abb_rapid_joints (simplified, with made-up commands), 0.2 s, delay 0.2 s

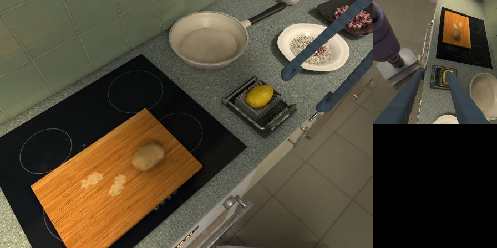R joints 94 19 117 26 57 22, 145 -496 168, 38 15 -91, 70 -70 17, 90. Torso joints 199. Camera 416 -37 701, 5 -53 -85, -100 -6 -2
MoveAbsJ [94.2,19.4,117.2,25.9,57.4,22.0], v10, fine, tool0;
g_MoveTo 89.9;
Set_torso [199.1];

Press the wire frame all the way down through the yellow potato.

MoveAbsJ [94.6,19.3,116.5,25.8,58.8,21.7], v20, fine, tool0;
